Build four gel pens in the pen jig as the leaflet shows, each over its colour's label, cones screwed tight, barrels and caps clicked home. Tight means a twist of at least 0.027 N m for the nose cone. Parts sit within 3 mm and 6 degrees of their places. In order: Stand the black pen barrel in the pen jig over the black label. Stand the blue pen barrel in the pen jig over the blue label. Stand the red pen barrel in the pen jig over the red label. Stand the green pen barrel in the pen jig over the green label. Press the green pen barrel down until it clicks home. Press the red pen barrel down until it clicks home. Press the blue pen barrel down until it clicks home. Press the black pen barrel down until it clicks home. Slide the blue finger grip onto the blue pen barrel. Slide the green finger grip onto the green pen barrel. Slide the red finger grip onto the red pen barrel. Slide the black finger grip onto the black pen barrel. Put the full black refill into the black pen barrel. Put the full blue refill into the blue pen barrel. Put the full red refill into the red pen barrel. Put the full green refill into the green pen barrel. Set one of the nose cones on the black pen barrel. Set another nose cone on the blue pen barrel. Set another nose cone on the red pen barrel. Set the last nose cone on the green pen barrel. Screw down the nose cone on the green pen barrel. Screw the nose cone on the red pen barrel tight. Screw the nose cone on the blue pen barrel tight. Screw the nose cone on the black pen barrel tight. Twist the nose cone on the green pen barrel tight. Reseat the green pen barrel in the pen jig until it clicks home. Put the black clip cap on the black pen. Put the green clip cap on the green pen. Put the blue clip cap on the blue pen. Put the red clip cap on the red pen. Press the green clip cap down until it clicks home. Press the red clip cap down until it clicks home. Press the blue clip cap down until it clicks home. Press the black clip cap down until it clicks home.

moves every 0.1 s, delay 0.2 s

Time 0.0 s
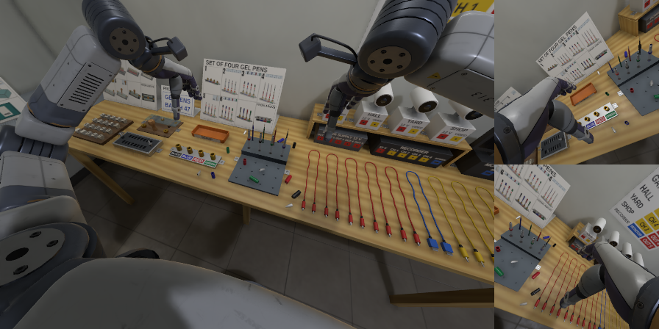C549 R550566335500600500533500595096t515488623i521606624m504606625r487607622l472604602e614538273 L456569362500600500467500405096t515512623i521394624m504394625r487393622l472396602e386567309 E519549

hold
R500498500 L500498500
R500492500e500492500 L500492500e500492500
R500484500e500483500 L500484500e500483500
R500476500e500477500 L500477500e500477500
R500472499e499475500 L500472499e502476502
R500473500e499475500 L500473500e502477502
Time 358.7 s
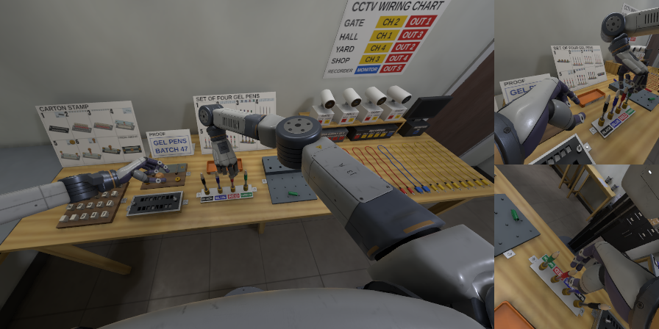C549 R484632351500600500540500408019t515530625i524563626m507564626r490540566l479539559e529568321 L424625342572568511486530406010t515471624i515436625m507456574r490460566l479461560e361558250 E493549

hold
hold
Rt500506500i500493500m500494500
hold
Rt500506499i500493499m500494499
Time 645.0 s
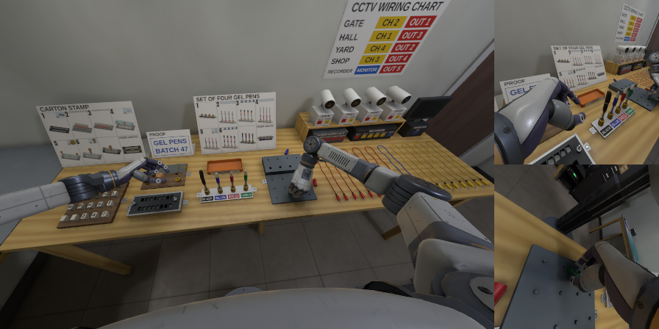C549 R553662345475597505479500402004t515533625i515560626m507544574r490540566l478539559e602595300 L424625342572568511486530406010t515471624i515436625m507456574r490460566l479461560e361558250 E493549

Rr500500498
hold
hold
R499487501500501500500
R496473502498502501500e505488503
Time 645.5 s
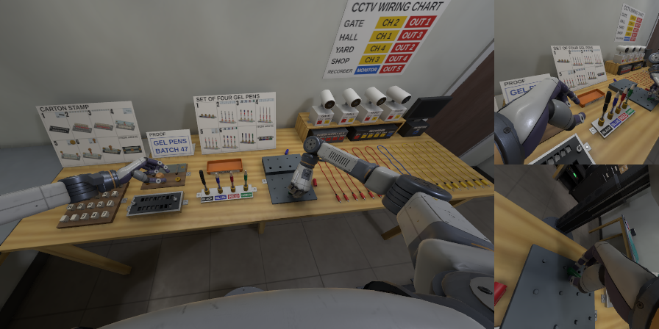C549 R553662345475597505479500402004t515533624i515560626m507544571r491540563l479539557e603595300 L424625342572568511486530406010t515471624i515436625m507456574r490460566l479461560e361558250 E493549

R491469503494506502500
R486476503489511502500
R482481504486514502500
R480483505485514503500
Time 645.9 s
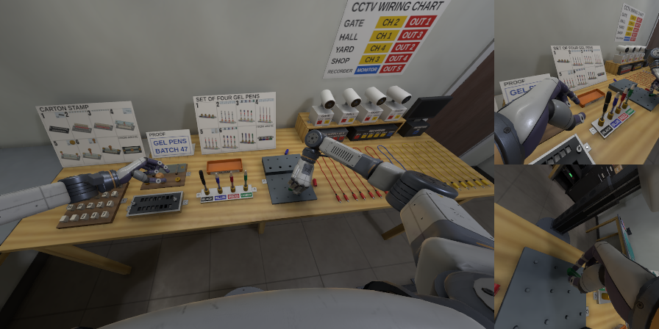C549 R551654346474596503475496403004t515532624i516559626m507544571r491540563l479539557e603592301 L424625342572568511486530406010t515471624i515436625m507456574r490460566l479461560e361558249 E493549

R480483505485513502500
R481483505485513501500
R481483505485513501500
R481484504485513500500
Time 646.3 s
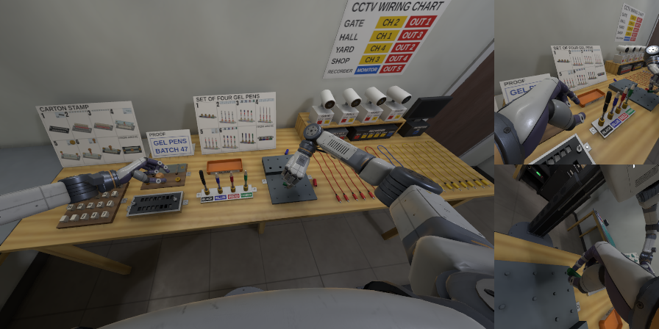C549 R542646347469594487456474414004t515532624i516559626m507544571r491540563l479539557e596593305 L424625342572568511486530406010t515471624i515436625m507456574r490460566l479461560e361558249 E493549

R481483505485513500500
R481483505485513499500
R481484504484513499500
R480484504484512498500
